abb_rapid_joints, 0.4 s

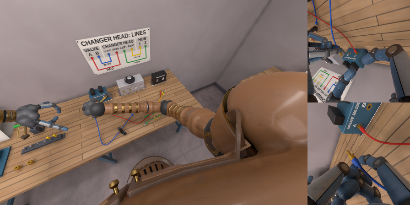R joints 14 43 -80 105 7 -77 -93, 690 209 144, 67 33 -66, -74 28 -61, 0, tips 0 25 139, 14 -1 181, 0 -22 98, -15 0 181. L joints 80 72 -89 102 100 -69 -50, 667 388 210, 25 -57 -79, -32 72 -62, 26, tips 0 23 163, 146 0 157, 0 -23 163, -146 0 158. Torso joints 393. Base. Camera 102 -28 808, 52 -26 -81, -44 -90 0
T_ROB_R: MoveAbsJ [13.8,43.5,-79.5,105.4,7.2,-77.3,-93.3], vmax, fine, tool0;
T_ROB_R: g_MoveTo 0.0;
T_ROB_R: Set_thumb [0.0,25.0,139.0];
T_ROB_R: Set_index [14.3,-0.9,181.5];
T_ROB_R: Set_middle [0.0,-22.3,98.3];
T_ROB_R: Set_ring [-14.7,-0.5,181.5];
T_ROB_L: MoveAbsJ [80.4,71.7,-88.6,102.2,100.4,-68.5,-49.8], vmax, fine, tool0;
T_ROB_L: g_MoveTo 26.2;
T_ROB_L: Set_thumb [0.0,23.0,163.1];
T_ROB_L: Set_index [146.2,0.3,157.3];
T_ROB_L: Set_middle [-0.5,-22.8,162.7];
T_ROB_L: Set_ring [-145.7,0.0,157.7];
Set_torso [393.3];
Set_base [0.0,0.0,0.0];

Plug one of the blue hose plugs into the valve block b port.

T_ROB_R: MoveAbsJ [12.6,50.5,-80.8,99.8,11.6,-86.7,-101.3], vmax, fine, tool0;
T_ROB_R: Set_thumb [0.0,33.9,123.0];
T_ROB_R: Set_index [4.7,-0.1,176.8];
T_ROB_R: Set_middle [0.0,-23.1,104.5];
T_ROB_R: Set_ring [-5.6,-0.8,177.0];
T_ROB_L: MoveAbsJ [80.6,71.8,-88.5,102.2,100.4,-68.5,-49.4], vmax, fine, tool0;
T_ROB_L: g_MoveTo 26.4;
T_ROB_L: Set_thumb [0.0,23.8,163.1];
T_ROB_L: Set_index [146.1,0.3,157.4];
T_ROB_L: Set_middle [-0.4,-23.3,162.5];
T_ROB_L: Set_ring [-145.4,0.0,157.3];
Set_base [0.1,0.1,0.0];
